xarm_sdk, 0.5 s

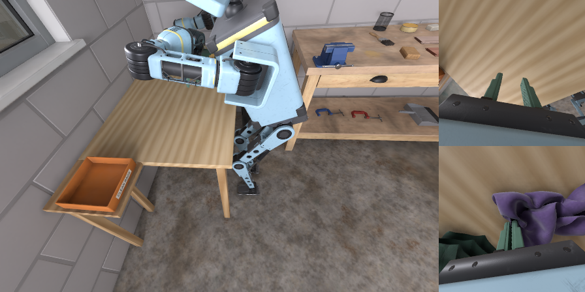R 589 -467 826, -1 0 -100, 87 -50 -1, 4. L 327 8 969, 20 15 -97, -78 -58 -25, 40. Base. Camera 49 820 1481, 14 -62 -77, -99 -12 -8
right.set_servo_cartesian([588.9, -466.7, 825.7, -179.7, 0.0, 60.2])
right.set_gripper_position(28)
left.set_servo_cartesian([327.0, 7.6, 968.7, -165.3, 0.0, -53.4])
left.set_gripper_position(306)
base.move(0.0, 0.0, 0.0)

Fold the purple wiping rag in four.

right.set_servo_cartesian([610.0, -461.7, 905.7, -179.7, 0.1, 60.2])
right.set_gripper_position(47)
left.set_servo_cartesian([326.9, 7.8, 968.8, -165.3, -0.1, -53.4])
base.move(-0.2, -0.2, 0.0)
